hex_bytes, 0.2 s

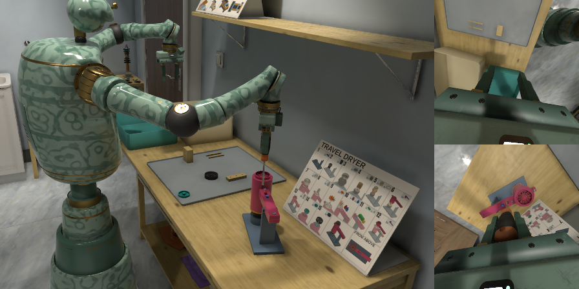R 164 469 1139, 0 100 0, 15 0 99, 33. L -198 402 1759, 0 100 -1, -89 0 -46, 50. Base. Camera 792, 1 38 93, 100 -3 0

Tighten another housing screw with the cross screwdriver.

80F84C8108037FC29CCAE8008008008008008008B0800800800
